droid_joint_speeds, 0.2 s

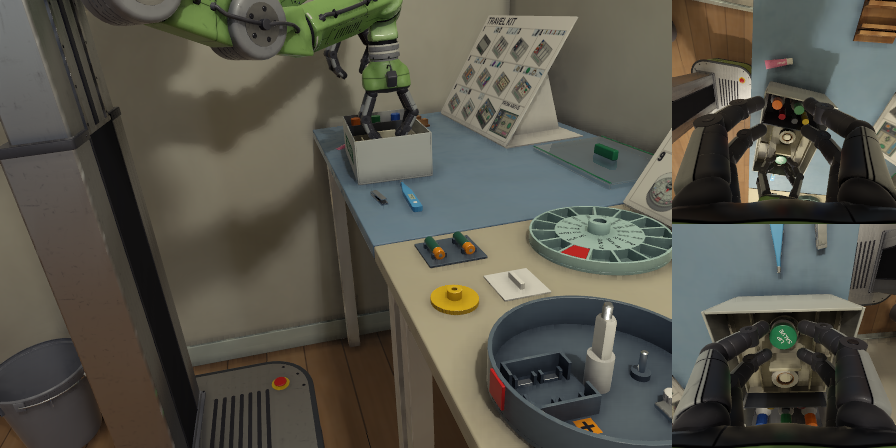R joints -35 1 54 44 138 122 -3, 464 74 888, 0 0 -100, -100 7 0, 30, tips 19 -23 147, 18 23 147, -18 23 146, -18 -23 147. L joints 15 -28 83 60 66 -155 -121, 440 293 995, -1 0 -100, 99 14 -1, 42, tips 18 29 146, 18 -29 146, -18 -29 146, -18 29 146. Torso joints 779. Base. Camera 229 -894 1147, 10 91 -41, 98 -15 -11

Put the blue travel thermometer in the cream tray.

[0.00, -0.07, 0.36, -0.02, -0.27, 0.45, -0.28, 0.76, 0.000, 0.000, 0.000, 0.000, 0.000, 0.000, 0.000, 0.000, 0.000, 0.000, 0.000, 0.000, 0.00, 0.00, 0.00, 0.00, 0.00, 0.00, 0.00, 0.67, 0.000, 0.000, 0.000, 0.000, 0.000, 0.000, 0.000, 0.000, 0.000, 0.000, 0.000, 0.000, -0.001, 0.000, 0.000, 0.00]
